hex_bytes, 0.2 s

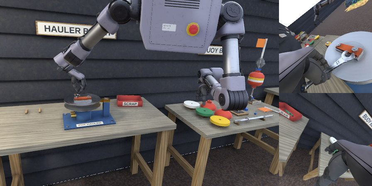R 428 398 1163, 0 100 0, -1 0 100, 96, tips 15 -12 123, 26 105 124, 5 106 125, -16 106 122, -40 102 103. L -377 408 1238, 5 100 0, -100 5 -7, 12, tips 15 -33 124, 22 -61 125, 5 -61 125, -12 -43 56, -28 -40 51. Base. Camera 580, 2 31 95, 100 -8 0

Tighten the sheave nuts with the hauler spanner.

8008008008008008000008008008008008008008008008008008008008008008008037FF80680C7F980DFFE8157FF807800800800800800800800800800800800800800800800
